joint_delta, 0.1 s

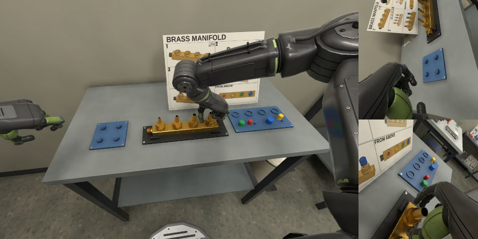R joints 112 22 -117 101 93 -102 157, 458 -169 945, 0 1 -100, 9 -100 -1, 47, tips 14 15 124, 24 77 125, 6 77 125, -10 41 62, -22 40 55. L joints 51 95 -36 128 100 -57 -31, 389 327 1021, 32 19 -93, -50 86 0, 22, tips 17 -21 106, 17 -73 107, 6 -43 74, -10 -40 66, -21 -39 60. Torso joints 378. Base. Head -7 47. Camera 101 -8 1346, 67 -8 -74, -12 -99 0

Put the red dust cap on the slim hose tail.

R500501500501500500500499t501501500i500500500m500500500r500500501l501499503 L500500500500500500500501t500500500i500500500m500500499r500500500l500500500 B500500500 E500500
